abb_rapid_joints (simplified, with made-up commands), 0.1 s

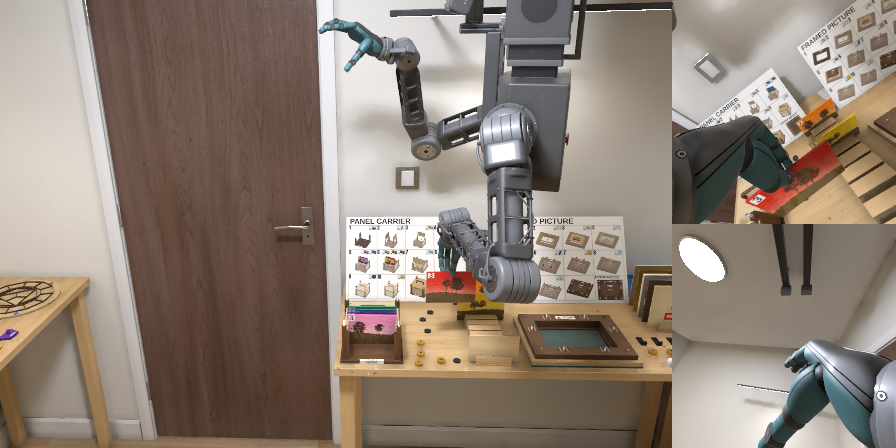R joints 61 7 -34 119 19 -56 50, 503 91 879, 53 77 -34, 48 6 88, 96, tips 15 -12 123, 21 106 124, 4 106 125, -13 107 122. L joints -14 36 -52 133 17 -59 -14, 188 7 233, 2 0 -100, -29 96 -1, 1, tips 15 -37 124, 20 -54 126, 4 -54 125, -13 -52 121. Torso joints 699. Base. Camera -78 1636 992, 34 -87 -35, -94 -35 -3
T_ROB_R: MoveAbsJ [60.7,7.0,-33.9,119.2,19.0,-56.2,50.1], v10, fine, tool0;
T_ROB_R: g_MoveTo 96.0;
T_ROB_R: Set_thumb [15.0,-12.1,123.1];
T_ROB_R: Set_index [21.1,105.7,124.2];
T_ROB_R: Set_middle [4.0,106.3,125.3];
T_ROB_R: Set_ring [-12.5,106.7,121.6];
T_ROB_L: MoveAbsJ [-13.6,35.9,-52.5,133.4,17.1,-59.5,-14.1], v10, fine, tool0;
T_ROB_L: g_MoveTo 1.3;
T_ROB_L: Set_thumb [15.3,-37.4,124.2];
T_ROB_L: Set_index [20.5,-53.9,125.8];
T_ROB_L: Set_middle [4.2,-53.6,125.3];
T_ROB_L: Set_ring [-12.7,-52.4,121.4];
Set_torso [699.4];
Set_base [0.0,0.0,0.0];

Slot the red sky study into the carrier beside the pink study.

T_ROB_R: MoveAbsJ [60.8,6.9,-33.9,119.1,19.1,-56.2,50.1], v10, fine, tool0;
T_ROB_R: Set_thumb [14.9,-12.0,123.1];
T_ROB_L: MoveAbsJ [-9.1,39.7,-47.0,134.9,27.9,-60.7,-17.5], v300, fine, tool0;
T_ROB_L: g_MoveTo 0.0;
T_ROB_L: Set_thumb [15.4,-41.5,123.0];
T_ROB_L: Set_index [20.4,-51.9,125.1];
T_ROB_L: Set_middle [4.2,-53.1,125.1];
T_ROB_L: Set_ring [-12.2,-51.2,121.4];
